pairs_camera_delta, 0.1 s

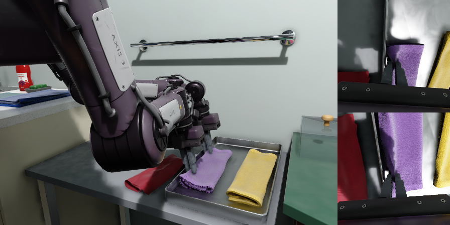R 65 164 738, 23 96 15, 86 -12 -50, 6. L 136 128 872, 23 96 15, 86 -13 -50, 6. Base. Camera 1104, -4 -97 -25

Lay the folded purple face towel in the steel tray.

R: position x=+0 y=+0 z=+0 rotation rx=-0.1 ry=+0.0 rz=+0.0 grip=-1 | L: position x=+1 y=+0 z=+0 rotation rx=+0.0 ry=+0.0 rz=-0.1 grip=+1 | base forward=+0 left=+0 turn_left=+0.0
